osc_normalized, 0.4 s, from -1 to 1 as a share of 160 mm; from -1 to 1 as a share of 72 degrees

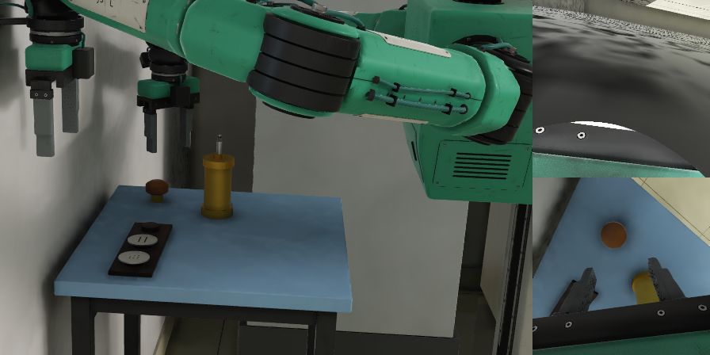R 571 -149 120, -1 0 -100, -70 -72 1, 66. L 640 353 260, 0 0 -100, 0 -100 0, 110. Camera 335 1450 557, 3 -95 -30, -100 -4 4

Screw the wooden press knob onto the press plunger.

[0.121, -0.057, -0.227, 0.003, -0.005, 0.633, -0.21, 0.000, 0.000, 0.000, 0.000, 0.000, 0.000, -1.00]
